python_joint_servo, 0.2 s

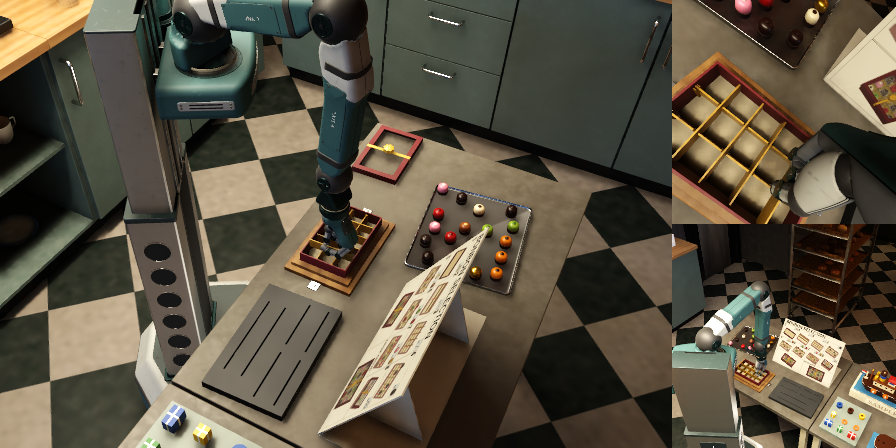R joints 40 66 120 -8 -3, 296 -178 56, -47 34 -81, 66 -48 -58, 0, tips 17 50 121, 20 39 69, 4 49 120. Torso joints 860. Base. Camera 228 -1265 1231, 6 70 -71, 100 -6 2
arm.servo_j([0.689, 1.148, 2.102, -0.134, -0.059])
arm.gripper.move(0.000)
arm.move_thumb(0.017, 0.050, 0.121)
arm.move_index(0.020, 0.039, 0.069)
arm.move_middle(0.004, 0.049, 0.120)
torso.move(0.860)
base.move(0.000, 0.000, 0.000)

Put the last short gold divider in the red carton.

arm.servo_j([0.691, 1.164, 2.087, -0.127, -0.061])
arm.move_thumb(0.010, 0.057, 0.118)
arm.move_index(0.020, 0.037, 0.069)
arm.move_middle(0.005, 0.047, 0.119)
